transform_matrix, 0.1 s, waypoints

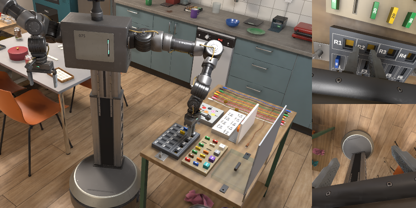R 378 -200 355, 0 0 -100, 0 -100 0, 110. L 267 568 54, 1 0 -100, 86 -50 1, 22. Base. Camera 1693 430 1169, -83 -4 -55, -9 99 6
right matrix: 1.000 -0.001 0.001 0.378 -0.001 -1.000 0.000 -0.200 0.001 0.000 -1.000 0.355; gripper: 0.110
left matrix: 0.503 0.864 0.010 0.267 0.864 -0.503 0.001 0.568 0.006 0.008 -1.000 0.054; gripper: 0.022
base: 0.000 0.000 0.000

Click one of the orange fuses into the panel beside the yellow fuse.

right matrix: 1.000 -0.001 0.000 0.378 -0.001 -1.000 0.000 -0.199 0.000 0.000 -1.000 0.355
left matrix: 0.510 0.860 0.008 0.312 0.860 -0.510 0.011 0.607 0.014 0.001 -1.000 0.053
